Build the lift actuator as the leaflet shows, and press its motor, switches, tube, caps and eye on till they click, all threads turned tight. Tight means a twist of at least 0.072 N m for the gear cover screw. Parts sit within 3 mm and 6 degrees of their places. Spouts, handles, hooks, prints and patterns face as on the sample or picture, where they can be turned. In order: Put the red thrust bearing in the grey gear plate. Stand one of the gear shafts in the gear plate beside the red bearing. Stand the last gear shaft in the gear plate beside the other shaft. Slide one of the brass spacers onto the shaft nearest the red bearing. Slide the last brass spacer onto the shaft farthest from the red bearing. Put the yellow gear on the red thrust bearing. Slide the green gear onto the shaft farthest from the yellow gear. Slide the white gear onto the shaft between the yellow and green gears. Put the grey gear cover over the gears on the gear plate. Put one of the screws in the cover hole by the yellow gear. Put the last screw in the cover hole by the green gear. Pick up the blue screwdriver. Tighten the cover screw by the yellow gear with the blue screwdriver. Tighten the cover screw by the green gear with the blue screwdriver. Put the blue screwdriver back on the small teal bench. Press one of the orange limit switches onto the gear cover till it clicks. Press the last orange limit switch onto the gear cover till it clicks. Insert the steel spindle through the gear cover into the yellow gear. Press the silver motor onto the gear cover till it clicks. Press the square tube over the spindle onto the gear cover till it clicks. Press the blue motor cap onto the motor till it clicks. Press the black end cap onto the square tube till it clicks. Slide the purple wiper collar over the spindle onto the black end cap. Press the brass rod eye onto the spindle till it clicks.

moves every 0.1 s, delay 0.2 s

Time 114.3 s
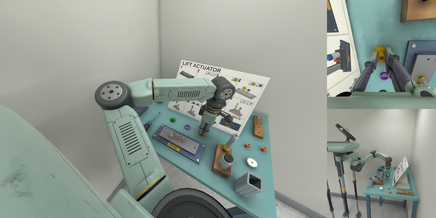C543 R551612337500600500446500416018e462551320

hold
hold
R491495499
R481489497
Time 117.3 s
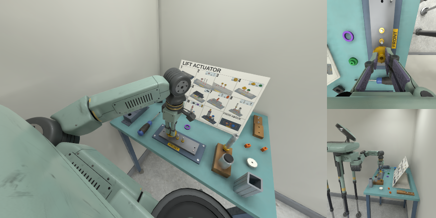C543 R509601330500600500446500416018e430555288

R500505500
R500505500
R500506500
R500505500
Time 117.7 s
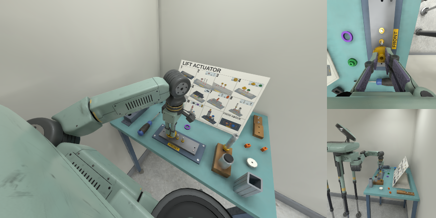C543 R509602330500600500446500416018e430556288

R500504500
hold
hold
R500500500
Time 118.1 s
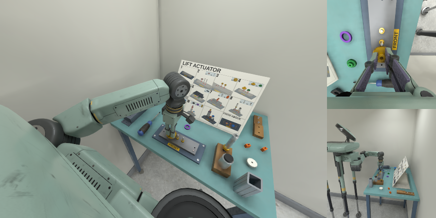C543 R509604330500600500446500416018e430556288

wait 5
R500500500500500500510
R500500500500500500509
hold
hold
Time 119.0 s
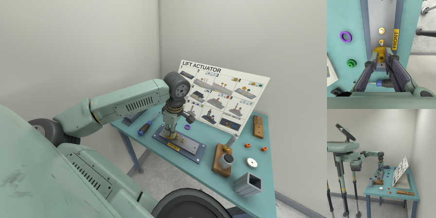C543 R509604329500600500446500416019e430556288

hold
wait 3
R500491500500500500506
R500481502
R501476511
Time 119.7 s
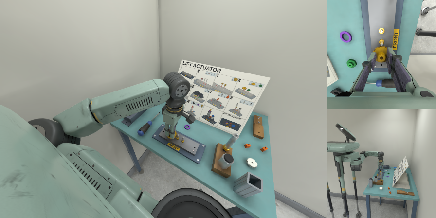C543 R509604329500600500446500416027e430556288

R503478522
R505493534
R506509541
R506518544
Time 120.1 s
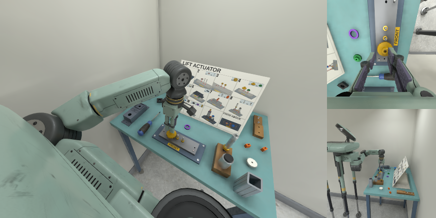C543 R509595334500600500446500416033e432552291

R506518541
R505516535
R504515529501500499500
R502516518
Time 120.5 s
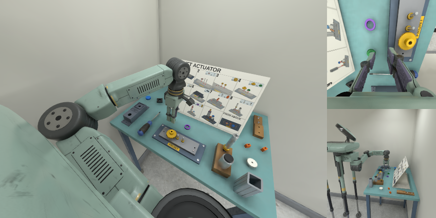C543 R512600351500600499446499416033e439555301

R501516508
R500510502
hold
R500500500
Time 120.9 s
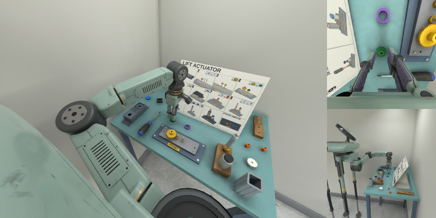C543 R513607359501600499446500416033e441558305

hold
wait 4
R500505500
R500509500
R500510500500500501500
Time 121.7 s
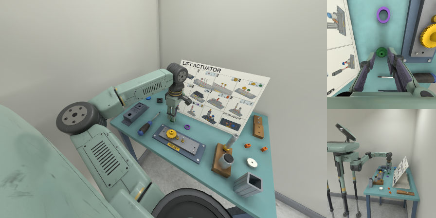C543 R513608359501600500446500416033e441559305

R500509500
hold
R500502500
hold
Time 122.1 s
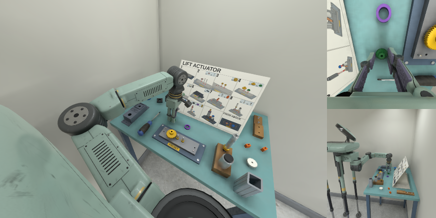C543 R513611359500600500446500416033e441560306

hold
R500500500500500500467
hold
R501500500
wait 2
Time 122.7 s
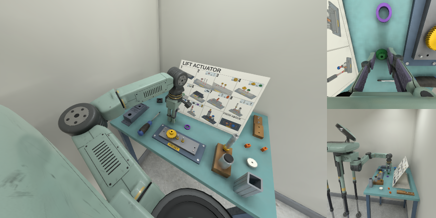C543 R513612359500600500446500416027e441560306

hold
hold
hold
hold
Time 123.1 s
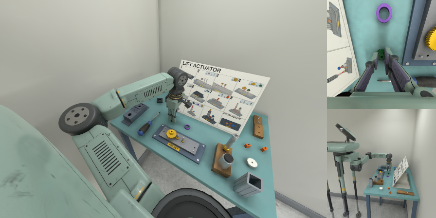C543 R513612359500600500446500416015e441560306

hold
R500489499
R500478496
R503472483
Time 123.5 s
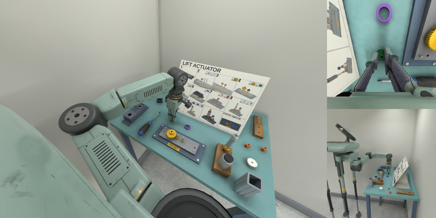C543 R513612359500600500446500416015e441560306

R507474468
R510480456
R511484451
R511487449
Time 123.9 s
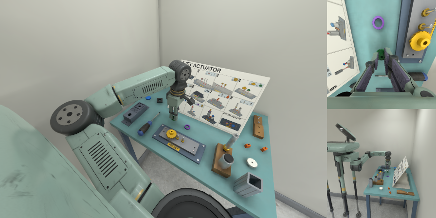C543 R515602353500600501446500416015e440555303

R511487451
R510489456
R509492464
R506501476
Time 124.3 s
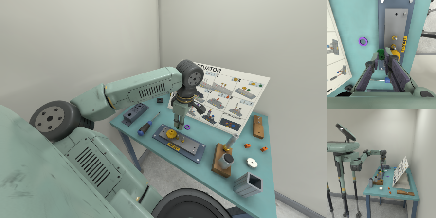C543 R519596332499600501446501416015e437550297

R503510487
R501510496
hold
hold
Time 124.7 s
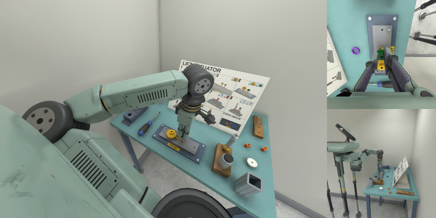C543 R521596321500600500446500416015e436549295

hold
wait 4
R501502500
R501504500
R501505500
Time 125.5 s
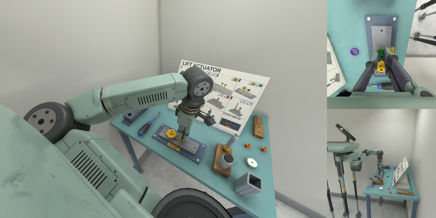C543 R522597321500600500446500416015e436550295

R500505500
R500506500
R500506500
R500506500
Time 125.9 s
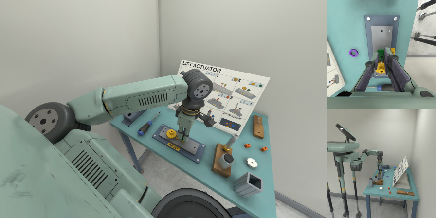C543 R522599321500600500446500416015e436550296

R500505500
R500505500
R500505500
R500506500
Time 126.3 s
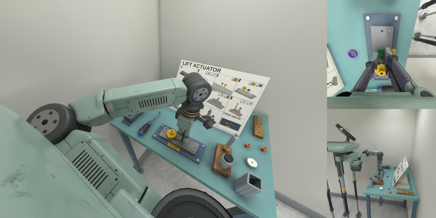C543 R522601321500600500446500416015e436551296

R500506500
R500505500e498499498
R500504500
hold
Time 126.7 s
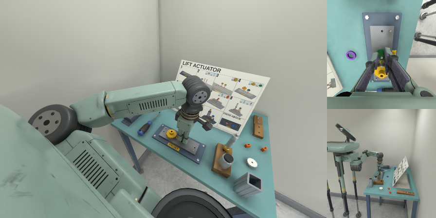C543 R522604321500600500446500416015e436553296

hold
R500500500
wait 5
R500500500500500500511
hold
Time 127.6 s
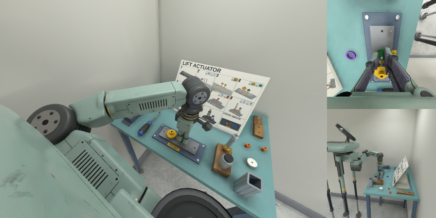C543 R522604321500600500446500416014e436552296

hold
hold
hold
hold
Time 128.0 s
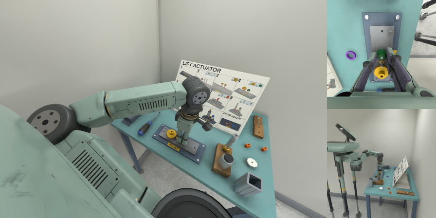C543 R522604321500600500446500416026e436552296

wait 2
R500489499500500500523
R501476499
R505463498
R512457496
R526462492
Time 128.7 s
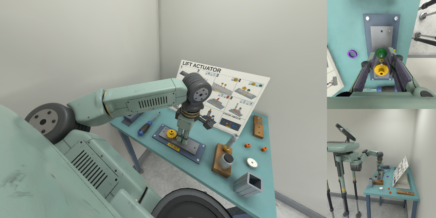C543 R522599321500600500446500416034e436550295

R539471487e532478526
R547479484e539484534
R550483483
R550485483e546484530
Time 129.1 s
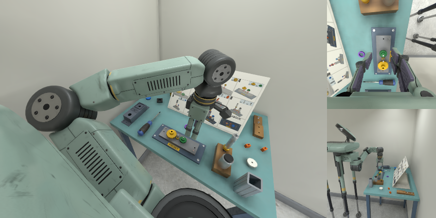C543 R532584318500600500446500416049e445540301

R550485482e550491532
R550485483e553499533
R549486483e554496526
R551487482e558498523
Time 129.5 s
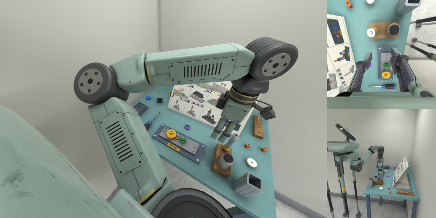C543 R553577310499600500446500416049e465534314

R550490483e557498517
R549500484e557507517
R546513484e552508513
R537530487
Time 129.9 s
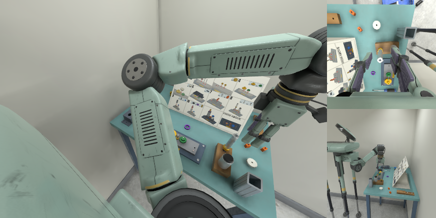C543 R573571303499600500446499416049e489533324

R526543491
R513550496
R505552499
R500547500
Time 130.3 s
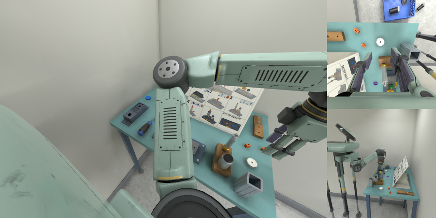C543 R589582297499600500446499416049e506536328

R499541500
R500531500
R500523500
R499512500
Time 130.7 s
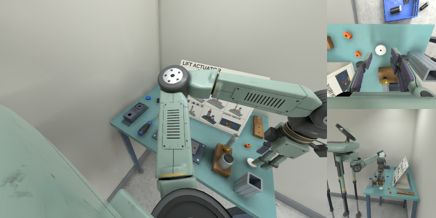C543 R591601297499600500446500416049e508544331

R499504500
hold
hold
hold
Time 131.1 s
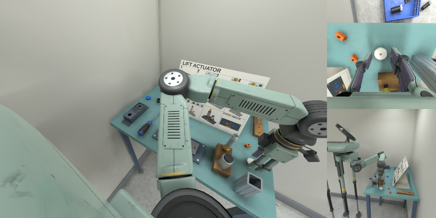C543 R591607297500600500446500416049e508547332

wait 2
R501504502
R501508503
R501510502
R500509501500501499500
R500505500
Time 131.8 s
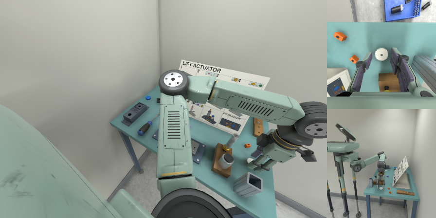C543 R591610297500600500446500416049e508547333

R500502500500500500500
hold
hold
R500499500500500500460
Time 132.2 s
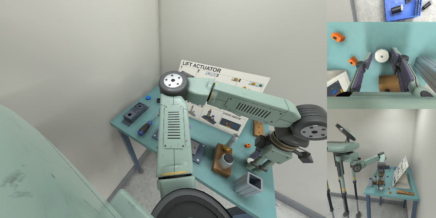C543 R591612298500600500446500416049e508549333

R500499500500500500460
R500500500500500500460
R500500500500500500460
R500500500500500500465
hold
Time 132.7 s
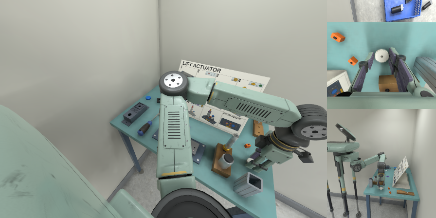C543 R591611298500600500446500416035e508549333

hold
hold
hold
hold
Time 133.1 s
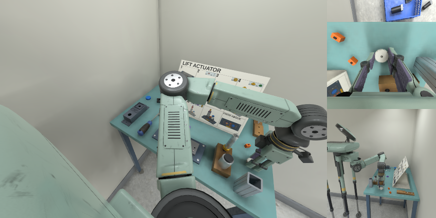C543 R591611298500600500446500416033e508549333

R500489500
R500476500
R500461500
R499453500
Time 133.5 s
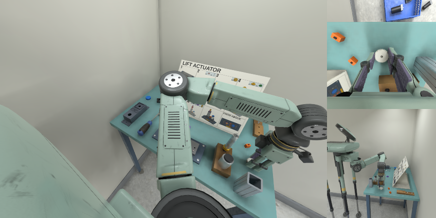C543 R591610297500600500446500416033e508548333

R498447501
R495446502
R488449504
R480452507
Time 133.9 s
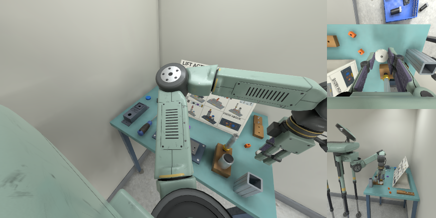C543 R591591298501600500446500416033e506540330

R468461512
R458473515
R451487517
R449496519
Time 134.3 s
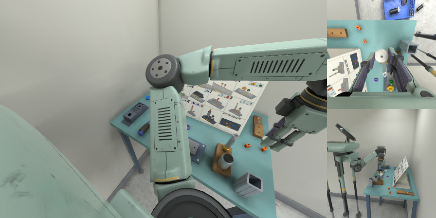C543 R583572301501600500446501416033e499534326

R449504519
R448508519e446512484
R447510519e443509477
R448509518e445504470
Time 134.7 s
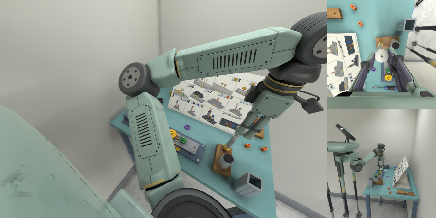C543 R563568308501600500446501416033e479540325

R449509518e448502464
R448509519e451501460
R449509518e456501458
R452512517e462500457
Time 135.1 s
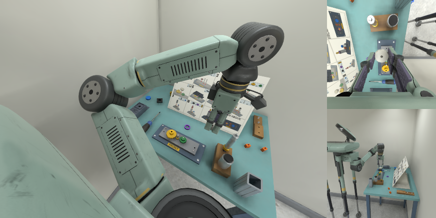C543 R541572316501600500446500416033e456543313

R459523515e468506463
R468534512e475516475
R481539507
R493536502
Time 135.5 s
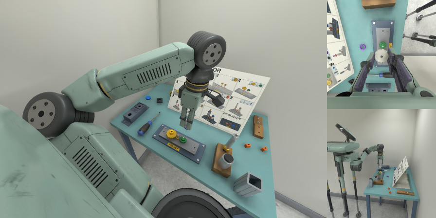C543 R521578323501600500446500416033e439544296

R499530500
R501522500
R500512500
hold
